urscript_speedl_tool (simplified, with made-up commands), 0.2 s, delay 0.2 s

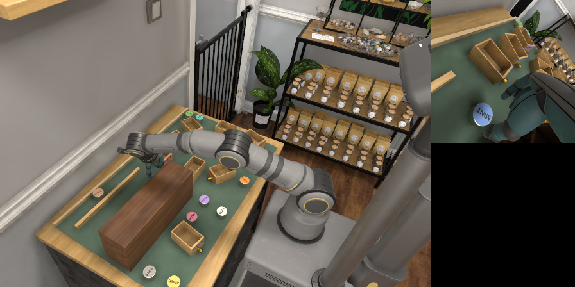R -165 864 779, -5 99 -12, 46 13 88, 32, tips 12 9 104, 12 70 105, 6 36 62. Base. Camera 939, 5 68 74, 100 -7 0

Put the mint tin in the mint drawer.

speedl(in_tool([0.001, 0.000, 0.086, -0.07, 0.00, -0.01]), a=5)
rq_move(154)
set_thumb([0.000, 0.000, 0.000])
set_index([0.000, 0.000, 0.000])
set_middle([0.000, 0.000, 0.000])
set_base([0.000, 0.000, 0.00])
